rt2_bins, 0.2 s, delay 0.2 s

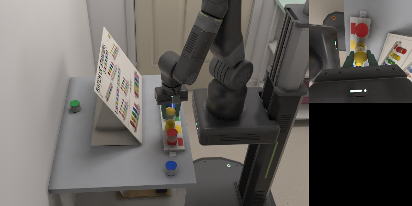R 278 66 99, -1 0 -100, 98 18 -1, 39. Base. Camera 385 1047 1013, -4 -75 -66, -100 5 0

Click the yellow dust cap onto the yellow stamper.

0 127 128 123 128 128 128 188 128 128 128
